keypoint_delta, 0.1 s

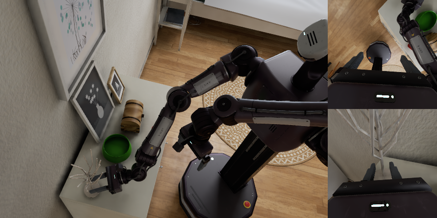R -176 1135 389, -94 23 -25, -26 0 97, 41. L 191 827 411, 0 100 0, -53 0 85, 110. Camera 1190, 9 81 58, 99 -12 0

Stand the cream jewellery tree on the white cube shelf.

R491502498499500504501500495 L500500500501500501501500501
